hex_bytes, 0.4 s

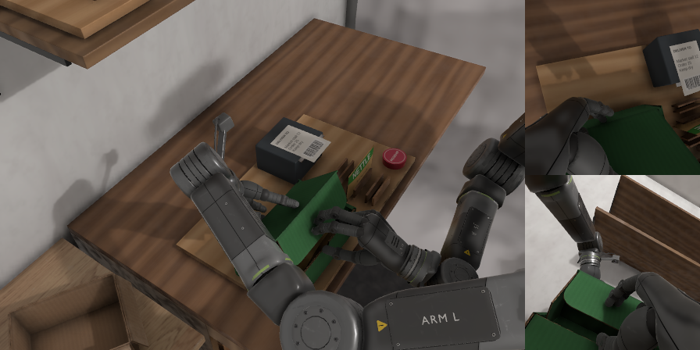R 69 710 521, -86 35 36, -28 -93 23, 42, tips 15 21 124, 24 73 125, 9 82 124, -10 40 65, -21 38 58. L -19 706 591, 82 57 8, 54 -72 -43, 96, tips 15 11 123, 24 -104 125, 5 -102 126, -10 -40 66, -22 -39 59. Base. Camera 840, -4 72 69, 100 6 0

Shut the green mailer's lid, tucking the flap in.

7F47A9826B068028C799C8008008008008008007F77D180680180080C7FA80E8107E680C81F88F80E8740068008008008008008008057E47FE800800800800800800800800800
